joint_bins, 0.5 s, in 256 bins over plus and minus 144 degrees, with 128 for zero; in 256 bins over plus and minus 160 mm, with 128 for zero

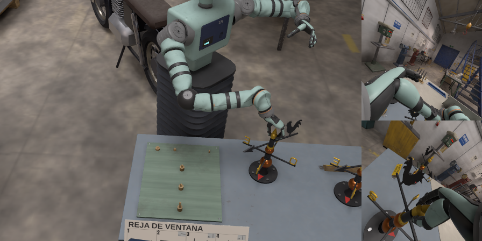R joints 56 37 -48 87 65 -81 61, 576 -113 1000, -1 0 -100, 96 28 -1, 18, tips 12 25 104, 21 55 105, 6 56 105. L joints 49 72 -21 128 82 -49 119, 452 119 1322, 13 -94 -31, -99 -13 -3, 81, tips 13 10 103, 18 -89 104, 3 -89 105. Torso joints 346. Base. Camera 1112 -1195 2124, -52 51 -68, 67 74 4

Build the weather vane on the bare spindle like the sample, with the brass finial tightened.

130 113 132 118 125 88 186 12 127 118 132 129 134 130 128 134 130 128 128 128 128 128 128 128 255 128 128 128 128 128 128 128 128 128 127 128 128 128
